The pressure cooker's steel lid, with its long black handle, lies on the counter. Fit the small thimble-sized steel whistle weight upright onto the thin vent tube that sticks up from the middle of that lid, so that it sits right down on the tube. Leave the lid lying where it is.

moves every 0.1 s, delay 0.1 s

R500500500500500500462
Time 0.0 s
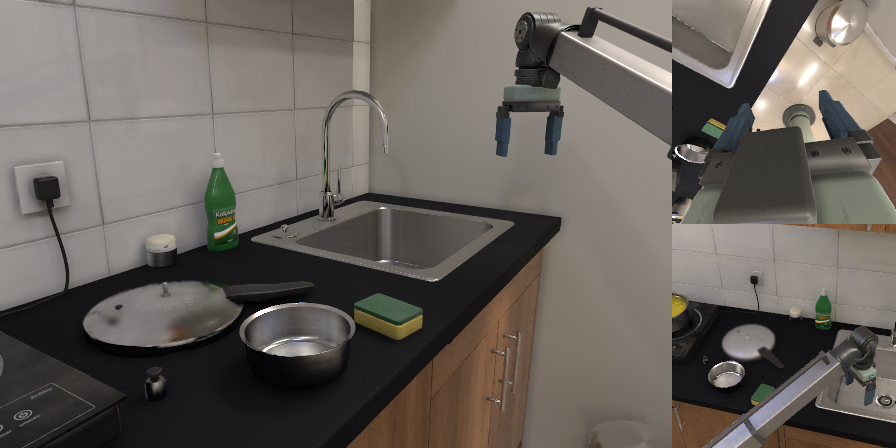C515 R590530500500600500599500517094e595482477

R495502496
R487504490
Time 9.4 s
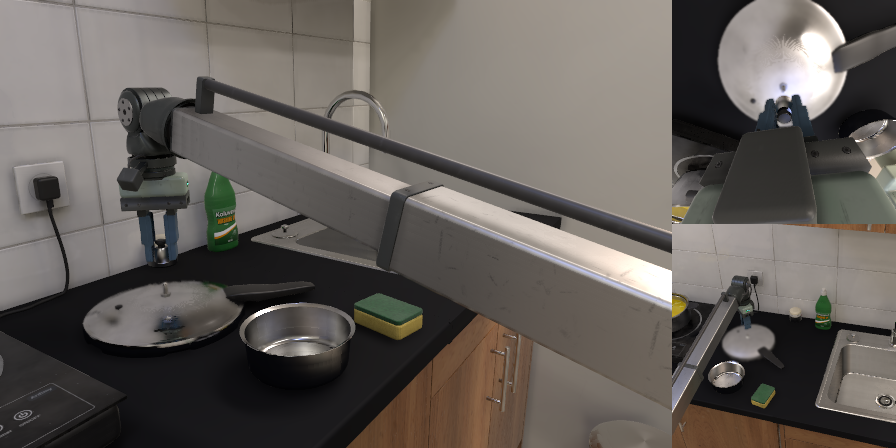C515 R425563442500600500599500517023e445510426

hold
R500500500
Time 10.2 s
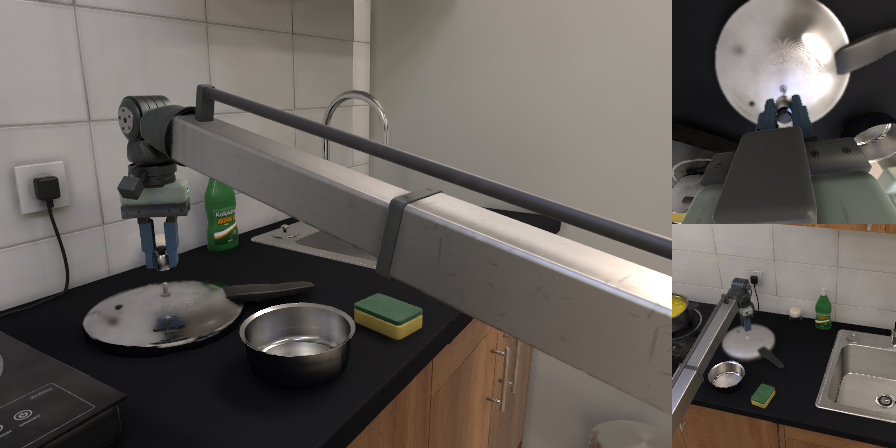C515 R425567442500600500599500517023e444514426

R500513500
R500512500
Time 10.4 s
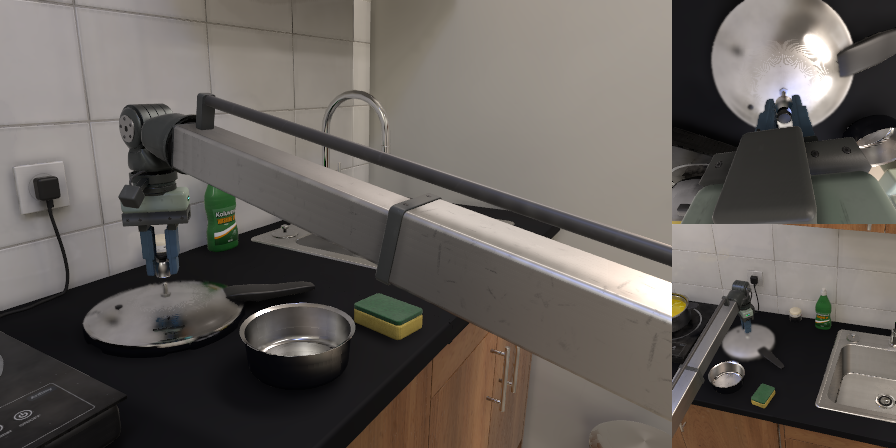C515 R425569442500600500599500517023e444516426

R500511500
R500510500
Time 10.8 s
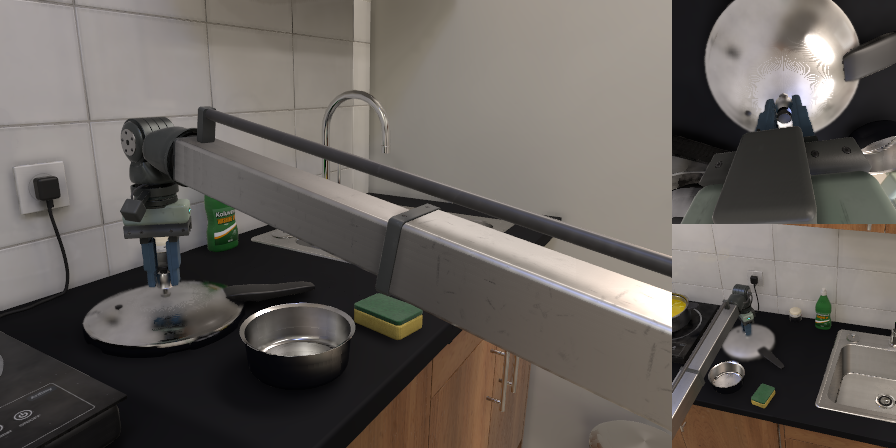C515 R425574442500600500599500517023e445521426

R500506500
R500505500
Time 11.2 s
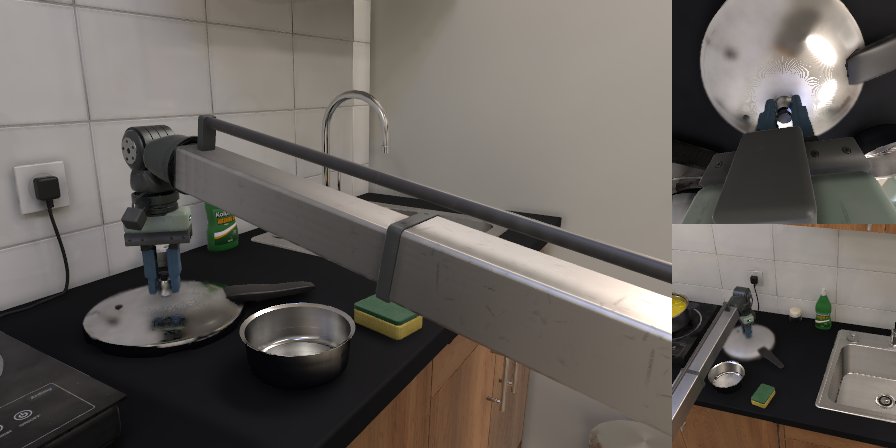C515 R425576442500600500599500517023e445523426

hold
R500500500
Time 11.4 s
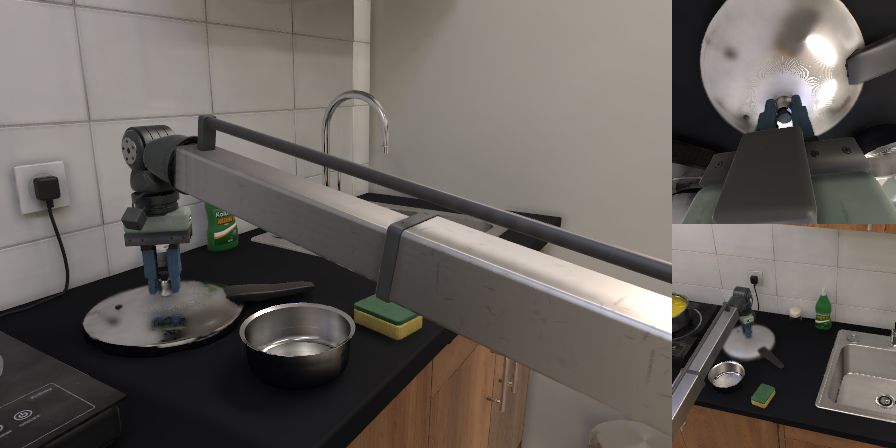C515 R425576442500600500599500517023e445523426

hold
hold
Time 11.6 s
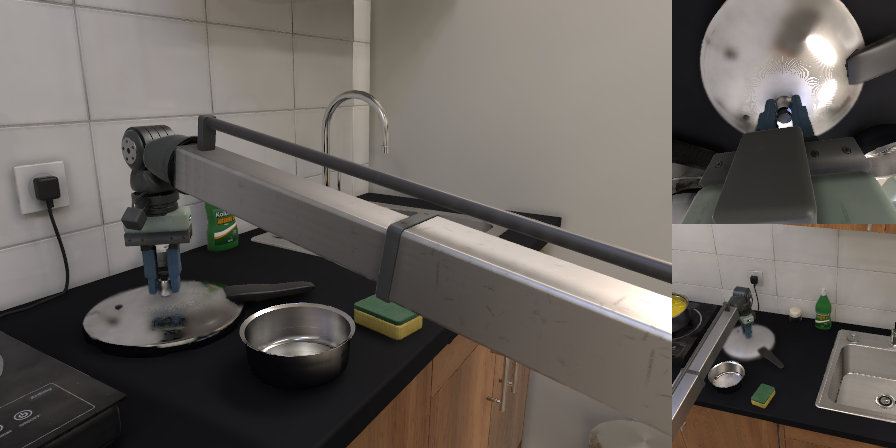C515 R425576442500600500599500517023e445523426

hold
R500500500500500500511
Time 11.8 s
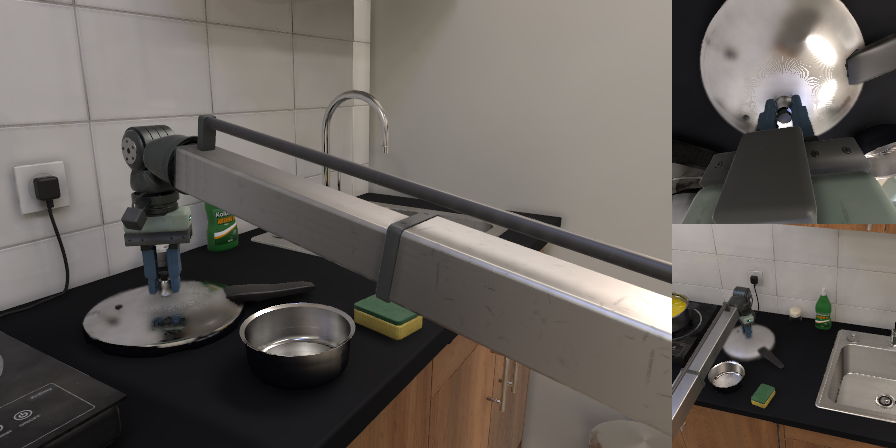C515 R425576442500600500599500517023e445523426

hold
hold
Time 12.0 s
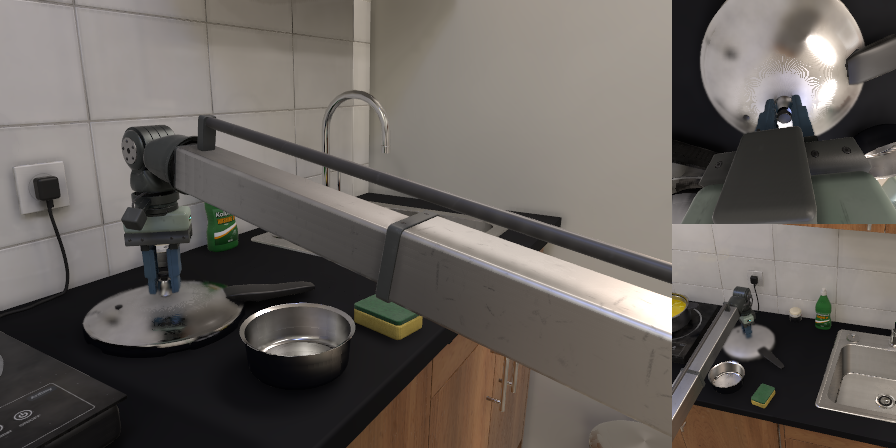C515 R425576442500600500599500517023e445523426

hold
hold
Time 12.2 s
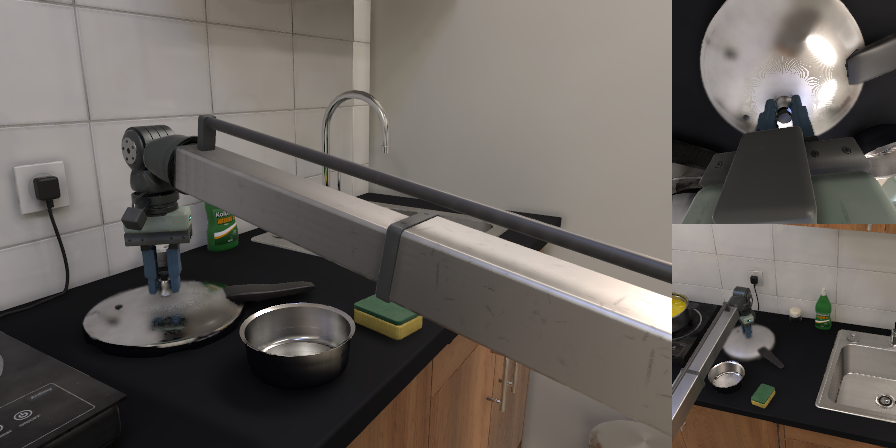C515 R425576442500600500599500517032e445523426

hold
R500497500500500500516
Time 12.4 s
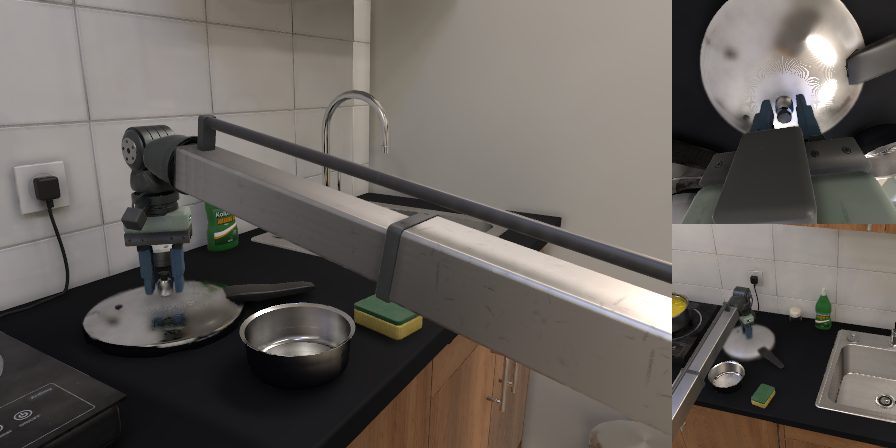C515 R425576442500600500599500517034e445523426

R500491500
R500482500
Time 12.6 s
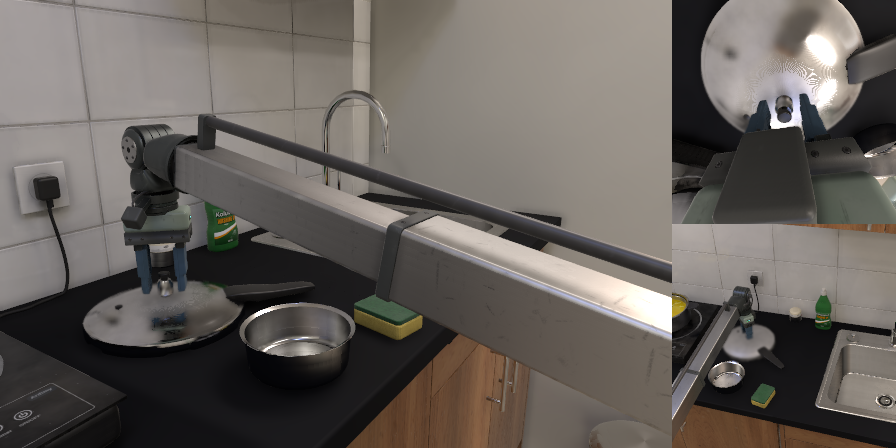C515 R425575442500600500599500517048e445523426

R500470500
R500462500
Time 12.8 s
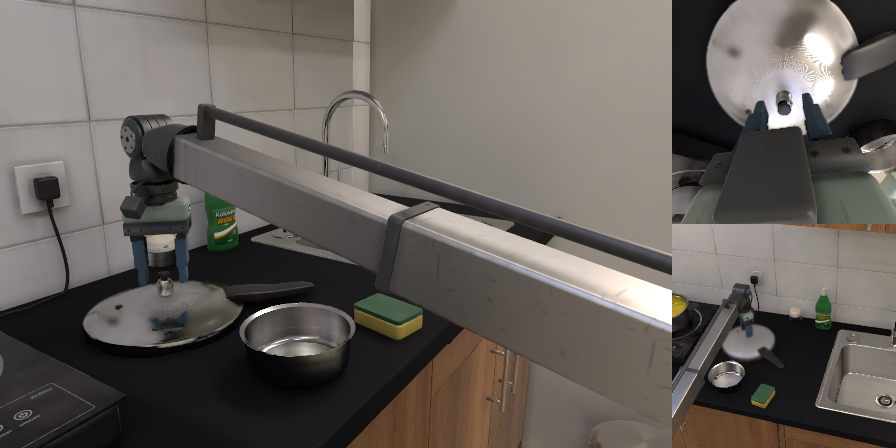C515 R425570441500600500599500517050e445519426

R500459500
R500463500
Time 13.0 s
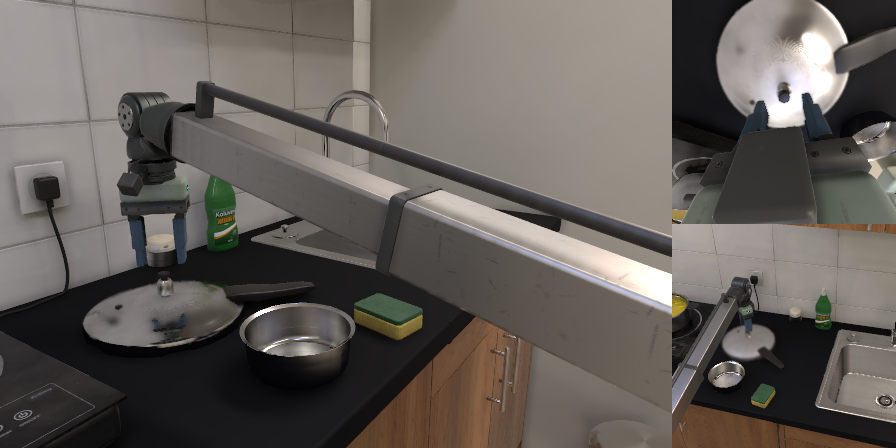C515 R425559441500600500599500517050e444508426

R500474500
R500484500
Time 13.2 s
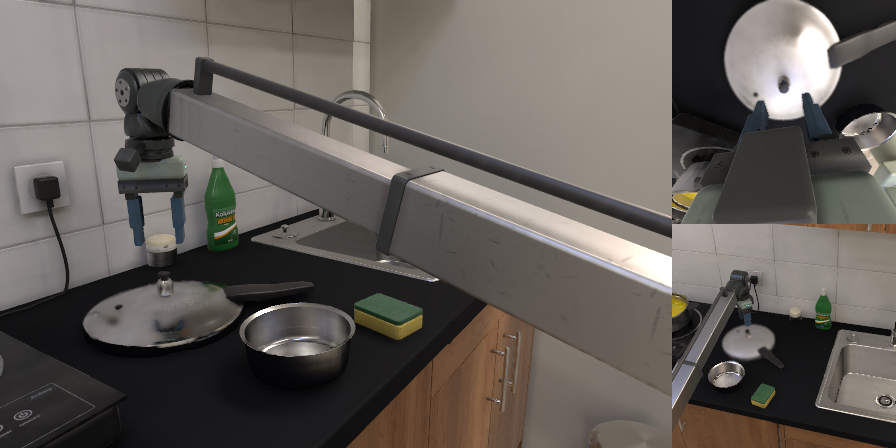C515 R425553441500600500599500517050e444502426

R500493500
hold
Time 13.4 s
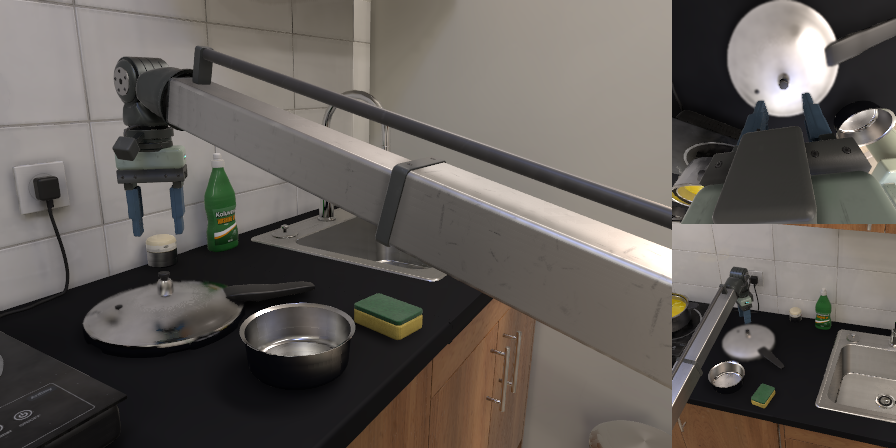C515 R425551441500600500599500517050e444500426

hold
hold
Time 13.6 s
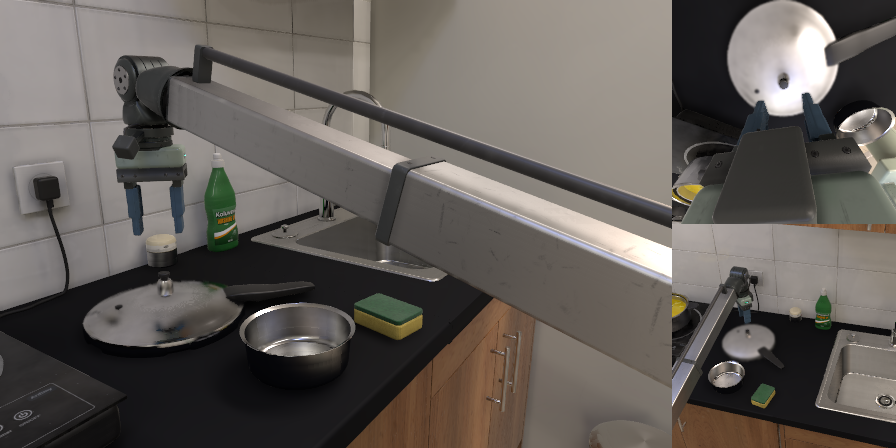C515 R425551441500600500599500517050e444500426

hold
hold
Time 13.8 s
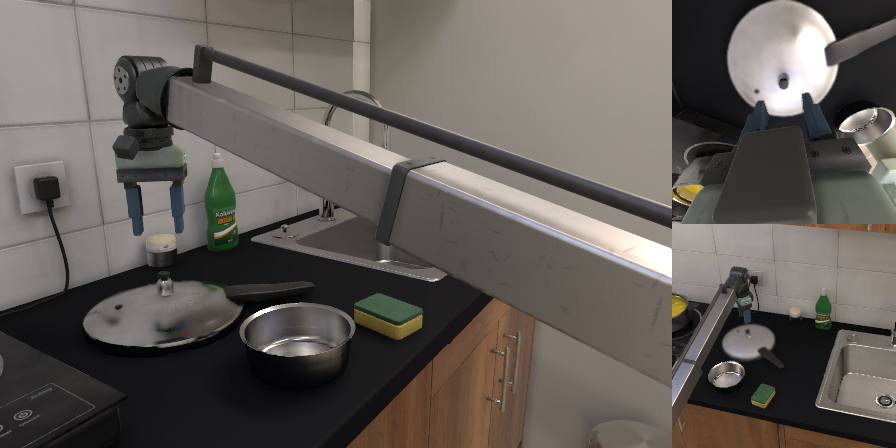C515 R425552441500600500599500517050e444500426

hold
hold
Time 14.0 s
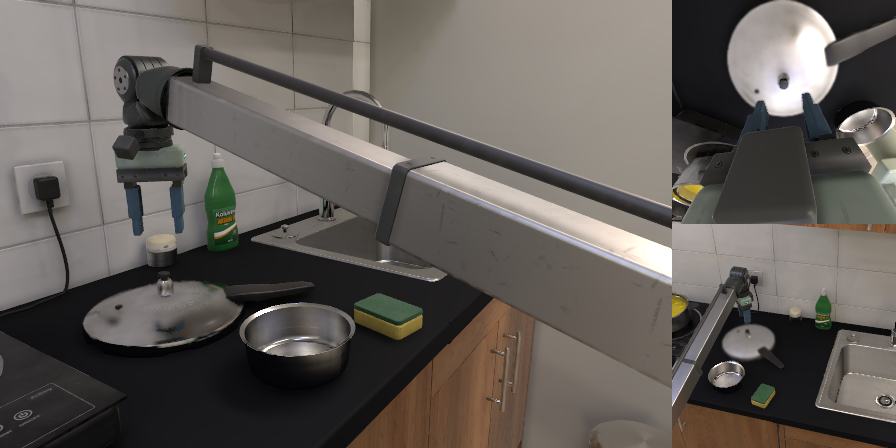C515 R425552441500600500599500517050e444500426

hold
hold
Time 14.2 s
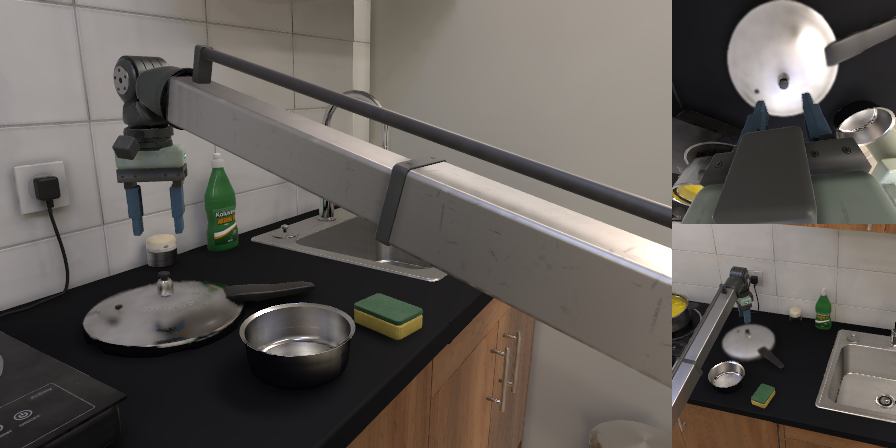C515 R425552441500600500599500517050e444500426

hold
hold
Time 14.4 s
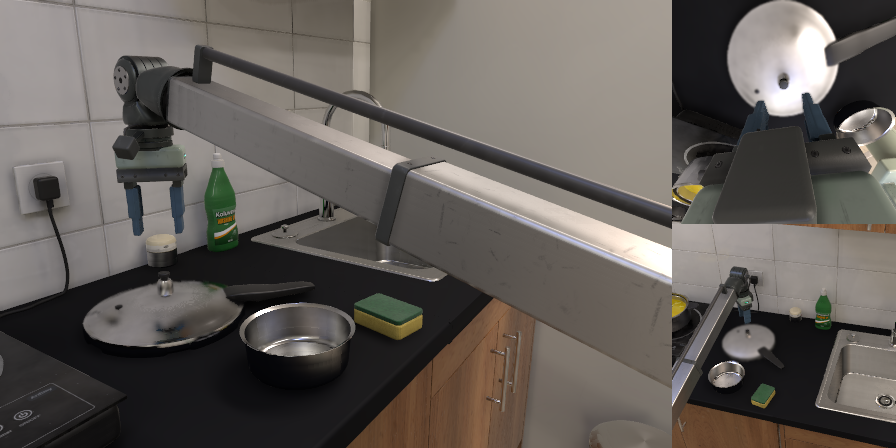C515 R425552441500600500599500517050e444500426

hold
hold
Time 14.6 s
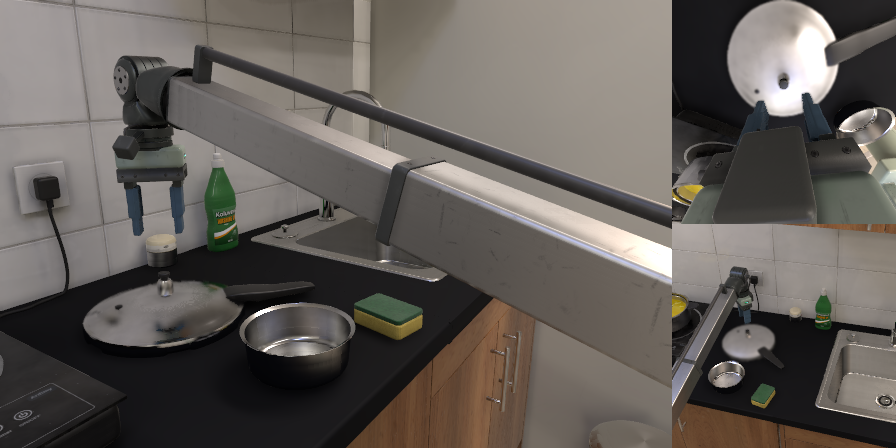C515 R425552441500600500599500517050e444500426

hold
hold
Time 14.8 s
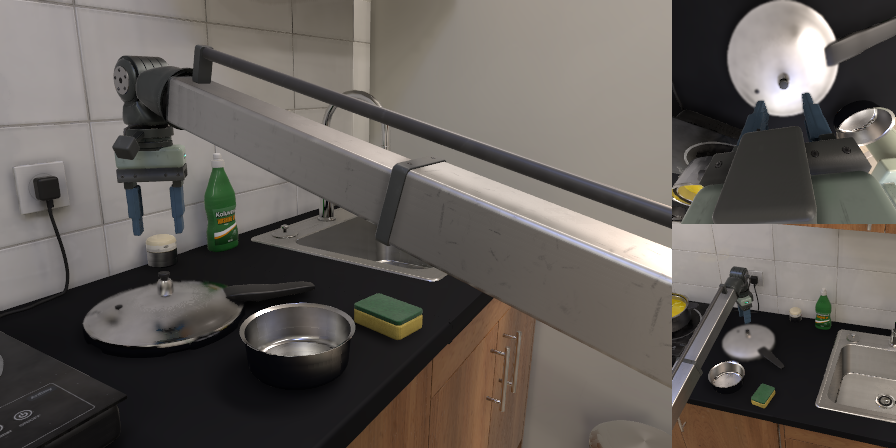C515 R425552441500600500599500517050e444500426

done
